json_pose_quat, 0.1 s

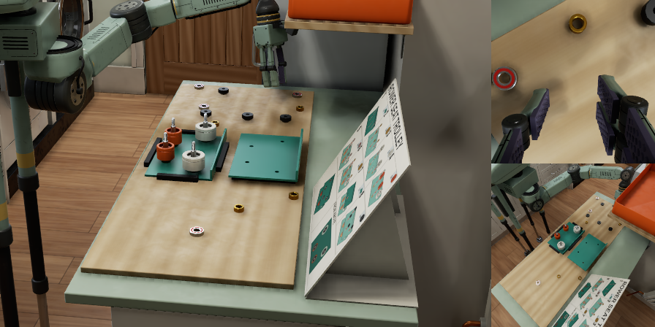R 752 314 80, 16 -22 -96, -60 -79 8, 44. Base. Camera 617 -1782 796, 2 91 -42, 100 -2 2
{"arm": {"position": [0.752, 0.314, 0.080], "rotation": [0.081, 0.940, -0.312, 0.114], "gripper": 0.044}, "base": [0.000, 0.000, 0.000]}

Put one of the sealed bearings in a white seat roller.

{"arm": {"position": [0.782, 0.353, 0.070], "rotation": [0.078, 0.952, -0.262, 0.134]}}
